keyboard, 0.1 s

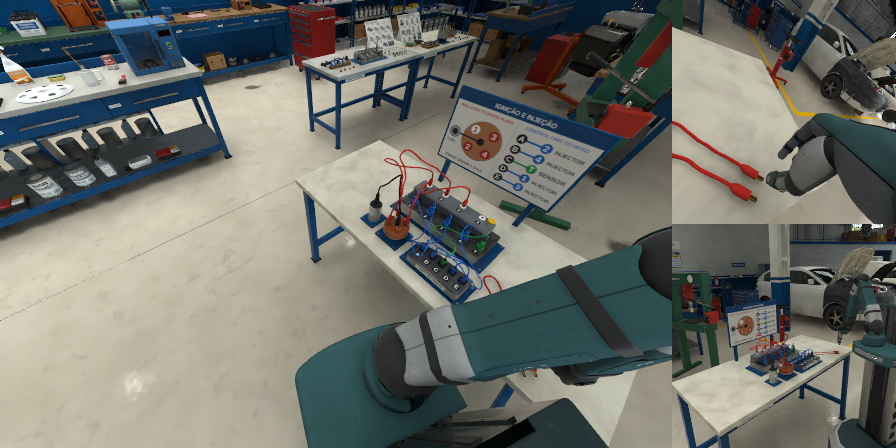R 573 724 125, 3 99 15, 99 0 -17, 12, tips 15 28 125, 16 66 125, 7 43 74. Base. Head -19 49. Camera 1622, 0 76 65, 100 0 0

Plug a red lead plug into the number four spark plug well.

> x1 B 1 0 0.1
